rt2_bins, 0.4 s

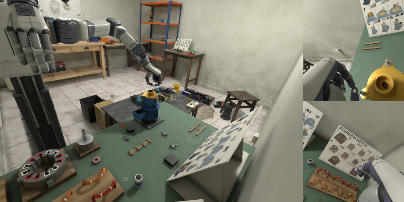R 440 115 429, 0 0 -100, 100 0 0, 96, tips 15 -12 123, 21 106 124, 4 106 125, -13 107 122, -28 104 102. L 303 605 212, 4 -2 -100, -66 -75 -1, 3, tips 18 -33 106, 19 -58 108, 6 -43 68, -10 -41 60, -22 -40 55. Base. Camera 920 115 537, -69 54 -48, 59 81 6

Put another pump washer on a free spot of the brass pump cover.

0 128 128 128 128 128 128 0 128 128 128 128 128 128 128 128 128 128 128 128 128 128 128 130 125 122 128 128 128 255 128 128 128 128 128 128 128 128 128 128 128 128 128 128 128 128 128 128
